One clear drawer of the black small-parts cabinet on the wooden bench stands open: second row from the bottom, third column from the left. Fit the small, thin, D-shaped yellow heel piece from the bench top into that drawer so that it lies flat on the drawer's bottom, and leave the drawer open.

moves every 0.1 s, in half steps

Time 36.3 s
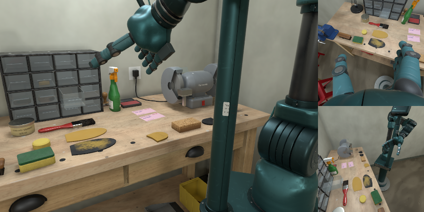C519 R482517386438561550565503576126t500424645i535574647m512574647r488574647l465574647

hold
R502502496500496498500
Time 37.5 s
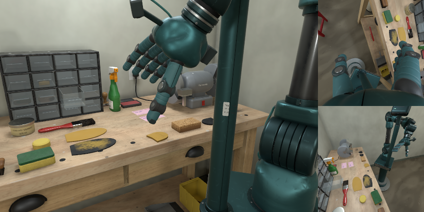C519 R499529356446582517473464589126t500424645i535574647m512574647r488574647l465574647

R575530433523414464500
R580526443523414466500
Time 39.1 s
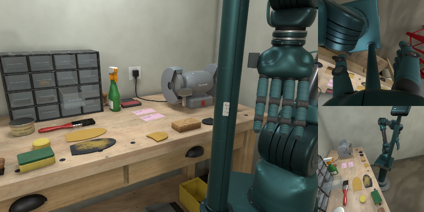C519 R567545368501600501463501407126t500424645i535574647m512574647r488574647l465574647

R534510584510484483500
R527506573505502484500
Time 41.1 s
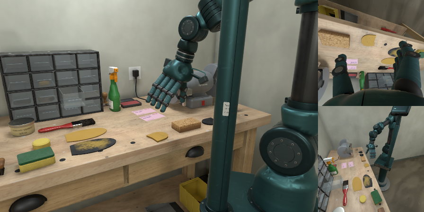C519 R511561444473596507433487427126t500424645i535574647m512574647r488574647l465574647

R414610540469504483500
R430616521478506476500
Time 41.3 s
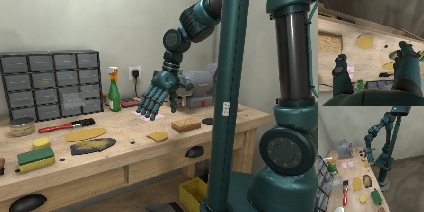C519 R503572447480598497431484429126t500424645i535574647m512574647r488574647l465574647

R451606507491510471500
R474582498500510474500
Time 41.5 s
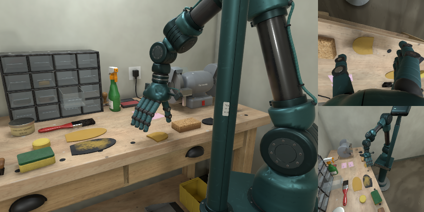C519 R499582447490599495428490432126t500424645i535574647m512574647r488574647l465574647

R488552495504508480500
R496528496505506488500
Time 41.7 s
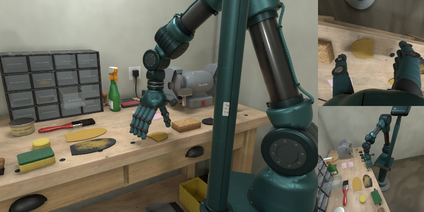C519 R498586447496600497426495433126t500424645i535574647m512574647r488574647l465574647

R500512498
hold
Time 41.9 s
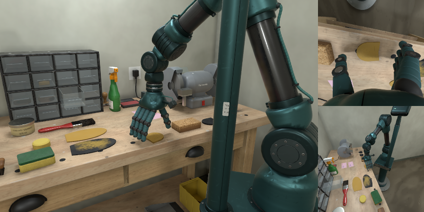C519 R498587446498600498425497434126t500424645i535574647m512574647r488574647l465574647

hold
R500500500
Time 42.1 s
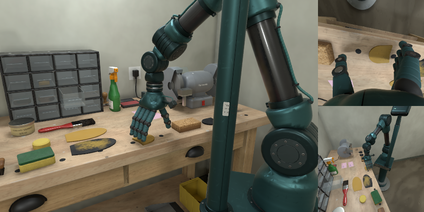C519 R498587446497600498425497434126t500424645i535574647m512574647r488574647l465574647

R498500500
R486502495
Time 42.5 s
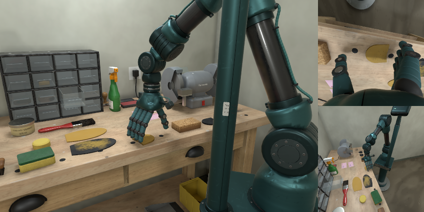C519 R494588445498600498425497434126t500424645i535574647m512574647r488574647l465574647

R444500475
R450502477
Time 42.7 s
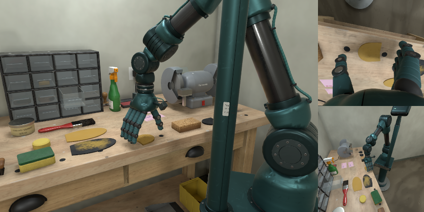C519 R489588442498600498425497434126t500424645i535574647m512574647r488574647l465574647

R463502482
R481500490498500500500
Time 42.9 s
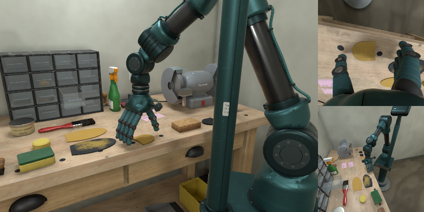C519 R486588441498600498425497434126t500424645i535574647m512574647r488574647l465574647

hold
R498500500
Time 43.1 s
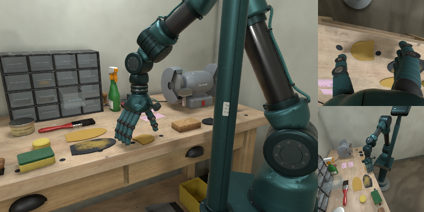C519 R485588441498600497425497434126t500424645i535574647m512574647r488574647l465574647

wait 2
R500502498
R498506498
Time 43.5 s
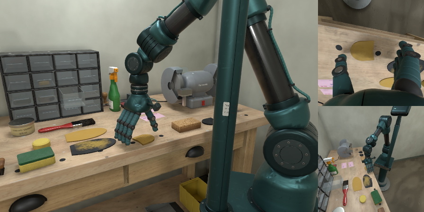C519 R485588440498600497425497434126t500424645i535574647m512574647r488574647l465574647

R494508495502500500500
R494508495
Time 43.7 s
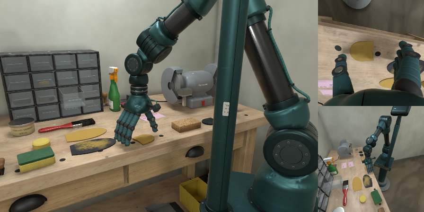C519 R485589440498600498425497434126t500424645i535574647m512574647r488574647l465574647

R495508493
R496508496
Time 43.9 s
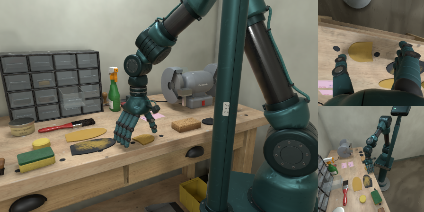C519 R484589440498600498425497434126t500424645i535574647m512574647r488574647l465574647

R496508498
R498506500
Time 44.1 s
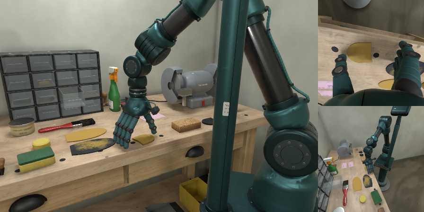C519 R484590439498600498425497434126t500424645i535574647m512574647r488574647l465574647

R498506498
R498506498
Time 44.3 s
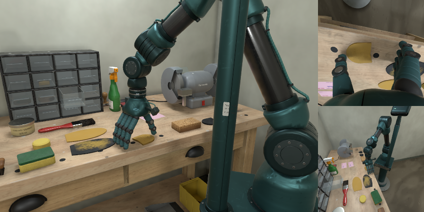C519 R484591439498600498425497434126t500424645i535574647m512574647r488574647l465574647

R498506498
R498506498
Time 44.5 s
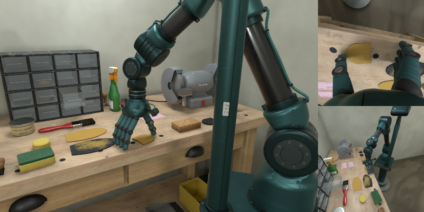C519 R483591439498600498425497434126t500424644i535574647m512574647r488574647l465574647

R498506498
R498506498
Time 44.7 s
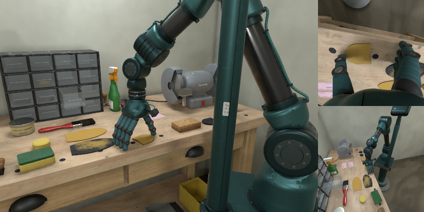C519 R483592439498600498425497434126t500423644i535574647m512574647r488574647l465574647

R500500500
hold
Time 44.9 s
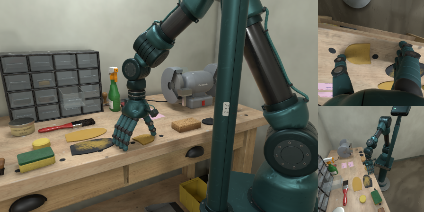C519 R483592439498600499425498434126t500423644i535574647m512574647r488574647l465574647

hold
hold
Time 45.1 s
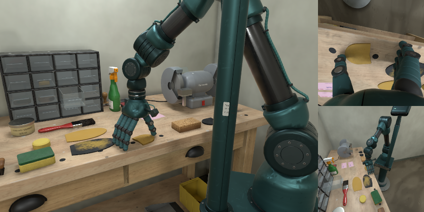C519 R483592439498600498425497434126t500423644i535574647m512574647r488574647l465574647

Rt500502501
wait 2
R500502500t500501500i500496500m500496500r500496500l500496500
Ri500495500m500495500r500495500l500495500
R500504500i500496500m500496500r500496500l500496500
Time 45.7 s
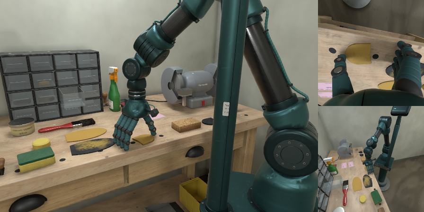C519 R483592439498600499425497434126t500423644i535569647m512569647r488569647l465569647

Ri500496500m500496500r500496500l500496500
Ri500496500m500496500r500496500l500496500
Ri500496500m500496500r500496500l500496500
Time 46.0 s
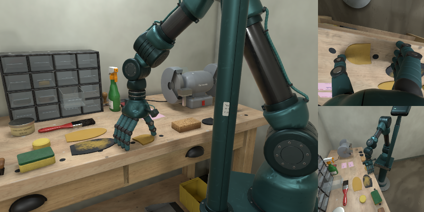C519 R483592439498600499425498434124t500423644i535565647m512565647r488565647l465565647

Rt500501501i500496500m500496500r500496500l500496500
Ri500496500m500496500r500496500l500496500
Ri500496500m500496500r500496500l500496500
Ri500496500m500496500r500496500l500496500
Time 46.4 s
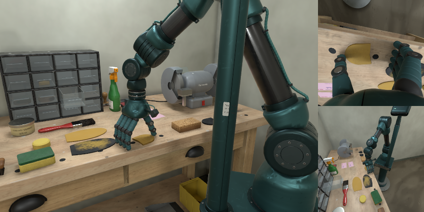C519 R483592439498600499425498434119t500422644i535560647m512560647r488560647l465560647

Ri500496500m500496500r500496500l500496500
Ri500496500m500496500r500496500l500496500
Ri500496500m500496500r500496500l500496500
R502502502i500496500m500496500r500496500l500496500
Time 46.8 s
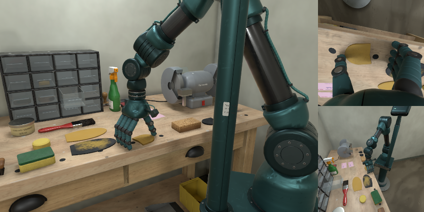C519 R483592439498600499425498434116t500422644i535556647m512556647r488556647l465556647

Ri500496500m500496500r500496500l500496500
Ri500496500m500496500r500496500l500496500
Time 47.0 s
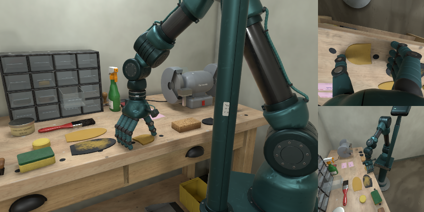C519 R483592439498600498425497434113t500422644i535554647m512554647r488554647l465554647

Ri500496500m500496500r500496500l500496500
Ri500496500m500496500r500496500l500496500
Ri500496500m500496500r500496500l500496500
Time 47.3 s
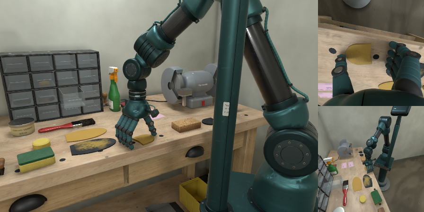C519 R483592439498600498425497434108t500423644i535549647m512549647r488549647l465549647

Ri500496500m500496500r500496500l500496500
Ri500496500m500496500r500496500l500496500
Ri500496500m500496500r500496500l500496500
Ri500496500m500496500r500496500l500496500
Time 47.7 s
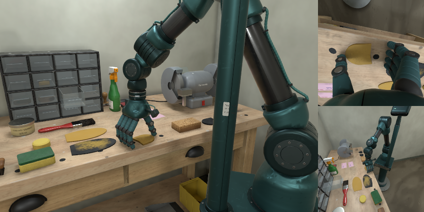C519 R483592439498600498425497434104t500423644i535545647m512545647r488545647l465545647

Ri500496500m500496500r500496500l500496500
Ri500495500m500495500r500495500l500495500
Ri500495500m500495500r500495500l500495500
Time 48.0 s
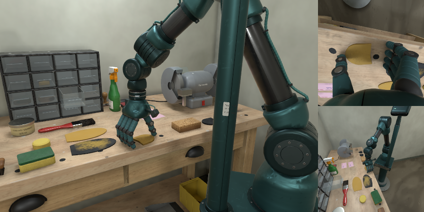C519 R483592439498600498425497434101t500423644i535542647m512542647r488542647l465542647

Ri500495500m500495500r500495500l500495500
Ri500495500m500495500r500495500l500495500
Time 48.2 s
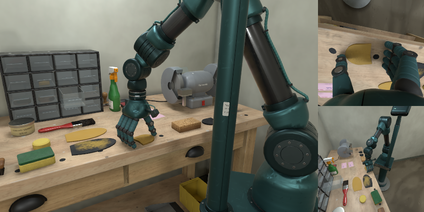C519 R483592439498600498425497434098t500422644i535539647m512539647r488539647l465539647

Ri500495500m500495500r500495500l500495500
Ri500495500m500495500r500495500l500495500
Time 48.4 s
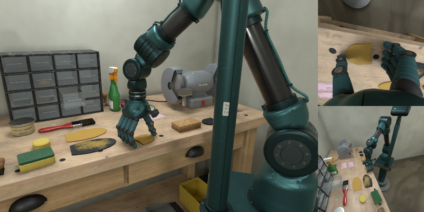C519 R483592439498600498425497434096t500422644i535536647m512536647r488536647l465536647

Ri500495500m500495500r500495500l500495500
Ri500495500m500495500r500495500l500495500
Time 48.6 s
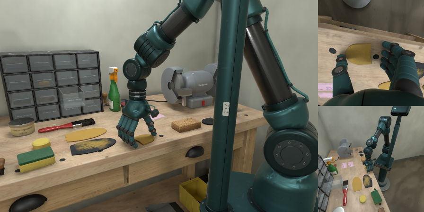C519 R483592439498600498425497434093t500423644i535534647m512534647r488534647l465534647

Ri500494500m500494500r500494500l500494500
Ri500494500m500494500r500494500l500494500
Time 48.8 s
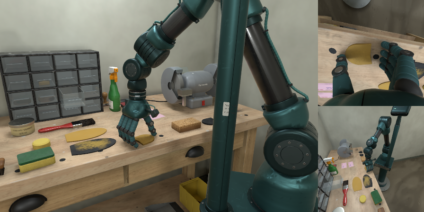C519 R483592439498600498425497434090t500423644i535531647m512531647r488531647l465531647

Ri500494500m500494500r500494500l500494500
R500502500i500494500m500494500r500494500l500494500
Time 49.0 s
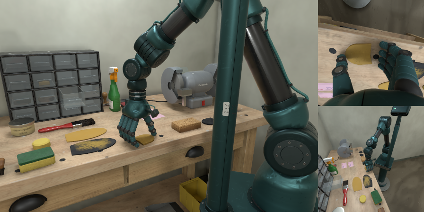C519 R483592439498600498425497434086t500423644i535527647m512527647r488527647l465527647

R502502502i500494500m500494500r500494500l500494500
R502504502i500494500m500494500r500494500l500494500
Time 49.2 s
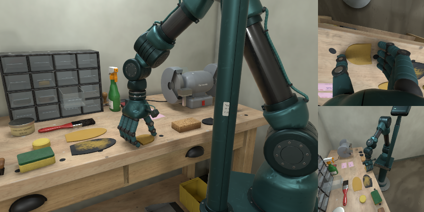C519 R484592439498600498425497434082t500423644i535523647m512523647r488523647l465523647

R502504502i500494500m500494500r500494500l500494500
R502504500i500494500m500494500r500494500l500494500
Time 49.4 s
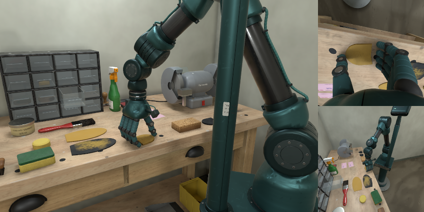C519 R484593439498600498425497434079t500423644i535520647m512520647r488520647l465520647

Ri500494500m500494500r500494500l500494500
R504504502i500494500m500494500r500494500l500494500
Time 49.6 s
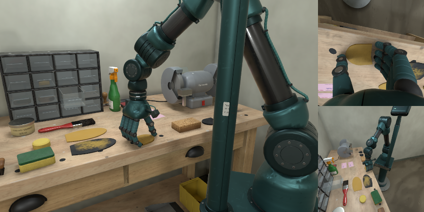C519 R484593439498600498425497434075t500423644i535517647m512517647r488516647l465516647

R504506502i500494500m500494500r500494500l500494500
Ri500494500m500494500r500494500l500494500
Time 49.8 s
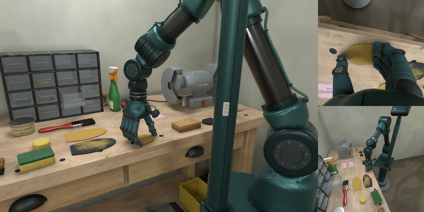C519 R484593439497600498425497434072t500423644i535514647m512514647r488513647l465513647

Ri500494499m500494499r500494499l500494499
Ri500494499m500494499r500494499l500494499
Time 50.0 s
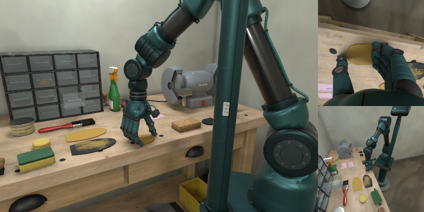C519 R484593439497600498425497434069t500423644i535511647m512511647r488511647l465510647

Ri500494499m500497499r500499499l500499499
Rt500503501i500499500m500499500r500499500l500499500
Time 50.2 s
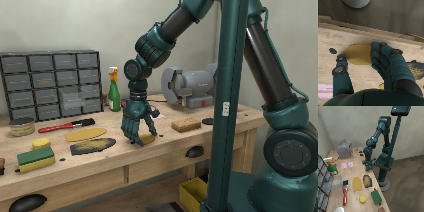C519 R484593439497600498425497434069t500422644i535508647m512509647r488509647l465509647

Rt500507503
Rt500510504i500499499m500498499r500497499l500497499
Rt500511505i500498499m500497499l500496499
R502506500t500509504l500496498
Rt500507503
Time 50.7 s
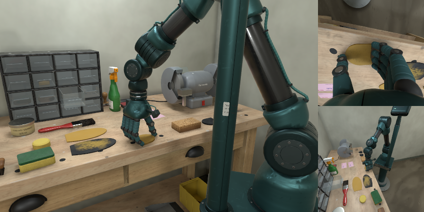C519 R484593440498600499425497434067t500424645i535509646m512509647r488509647l465508647

Rt500506502i500498499m500498499l500497499
R502500500l500498499
R502490500
